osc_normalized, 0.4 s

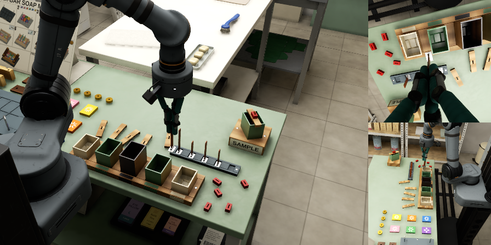R 371 -193 193, 2 -1 -100, -52 86 -1, 3. Base. Camera -326 -527 847, 71 31 -63, 42 -91 3

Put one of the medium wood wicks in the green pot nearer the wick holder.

[-0.118, 0.161, -0.419, -0.011, 0.004, 0.001, 0.99, 0.000, 0.000, 0.000]
